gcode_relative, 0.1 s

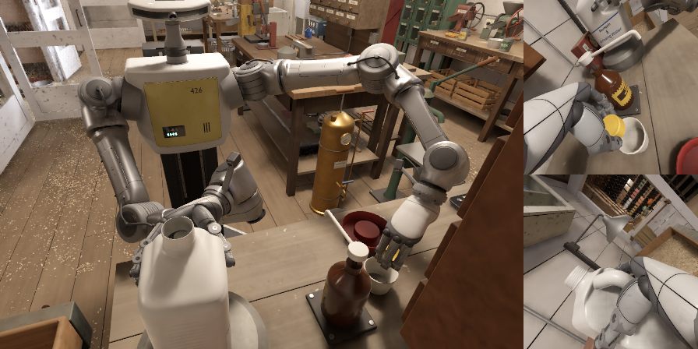R 729 -60 1146, 100 -7 -5, -6 -100 1, 104, tips 8 -14 131, 26 119 131, 7 115 135, -11 115 131. L 701 376 982, 1 0 -100, -47 88 0, 39, tips 14 -20 134, 25 -74 135, 7 -77 135, -11 -70 131. Camera 1030 -42 1516, -77 26 -58, 31 95 1

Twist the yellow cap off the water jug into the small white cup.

T1 G91 G1 X0.0 Y0.0 Z0.0 A0.0 B0.0 C0.0 S99.7
T2 G91 G1 X-0.3 Y-0.7 Z-9.4 A0.0 B0.0 C0.0 S23.8
